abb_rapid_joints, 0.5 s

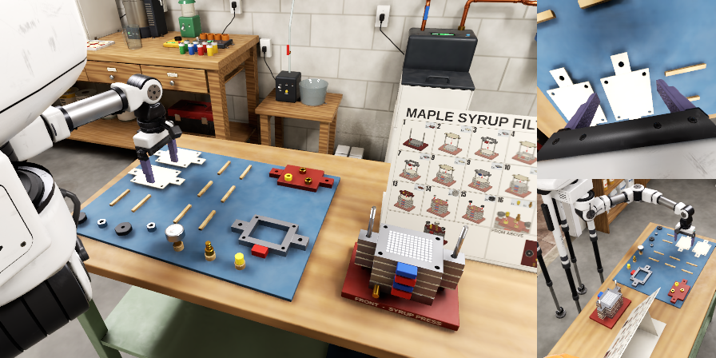R joints -68 89 91 81 92 89 76, 768 272 53, 0 1 -100, -100 0 0, 100. Torso joints 652. Base. Camera 130 -317 567, 76 32 -57, 37 -93 -3
MoveAbsJ [-67.6,88.6,90.6,81.1,92.0,89.4,76.2], vmax, fine, tool0;
g_MoveTo 99.7;
Set_torso [651.7];
Set_base [0.0,0.0,0.0];

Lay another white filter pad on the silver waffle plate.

MoveAbsJ [-67.5,86.8,92.3,80.9,93.5,87.4,76.2], vmax, fine, tool0;
Set_base [-0.1,0.0,0.0];
